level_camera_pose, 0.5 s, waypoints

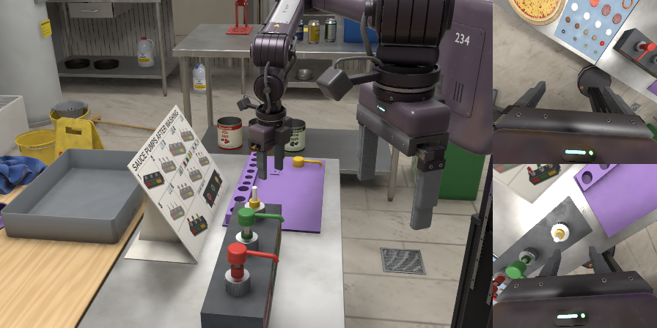R 47 566 1132, 0 100 0, 64 0 77, 53. L 164 305 546, 0 100 0, -29 0 96, 110. Base. Camera 1601, -1 44 90, 100 2 0
R512642533500600500564500577053 L541576386500600500471500596110 B500500500

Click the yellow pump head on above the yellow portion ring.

R528657577500600500564500577053 L541576387
